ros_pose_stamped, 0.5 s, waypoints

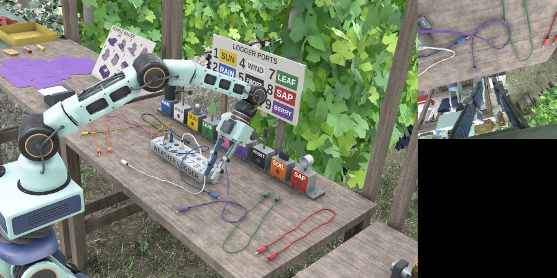R 475 -240 147, -60 -3 -80, 5 -100 1, 28. Base. Camera -410 -1184 922, 60 66 -45, 75 -66 5
pose: {position: {x: 0.4746, y: -0.2401, z: 0.1466}, orientation: {x: 0.948, y: 0.021, z: -0.319, w: 0.010}}
gripper: {position: 0.0276}
base: {forward: 0.0000, left: 0.0000, turn_left: 0.000}

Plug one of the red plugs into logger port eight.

pose: {position: {x: 0.4747, y: -0.2404, z: 0.1464}, orientation: {x: 0.947, y: 0.021, z: -0.319, w: 0.010}}
base: {forward: 0.0155, left: -0.0838, turn_left: -0.002}
